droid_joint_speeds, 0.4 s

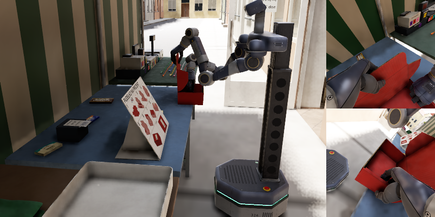R joints 51 51 -62 93 82 -95 -57, 440 -162 838, 0 0 -100, 1 100 0, 30, tips 15 34 125, 21 78 126, 4 80 125, -13 76 122, -27 71 109. L joints -16 70 -12 83 16 -112 30, 537 -45 1058, -8 -26 -96, -98 19 3, 0, tips 17 -42 123, 21 -54 126, 4 -51 124, -13 -49 122, -27 -48 109. Torso joints 491. Base. Camera 412 1985 1398, 11 -94 -31, -99 -11 -1

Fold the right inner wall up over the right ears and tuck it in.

[0.00, 0.00, 0.00, 0.00, 0.00, 0.00, 0.00, 0.84, 0.003, 0.029, -0.012, 0.000, -0.018, -0.002, 0.000, -0.012, -0.001, 0.000, -0.004, 0.000, 0.000, 0.011, 0.000, 0.00, 0.00, 0.00, 0.00, 0.00, 0.00, 0.00, 1.00, 0.000, 0.000, 0.000, 0.000, 0.000, 0.000, 0.000, 0.000, 0.000, 0.000, 0.000, 0.000, 0.000, 0.000, 0.000, 0.000, 0.000, 0.000, 0.000]
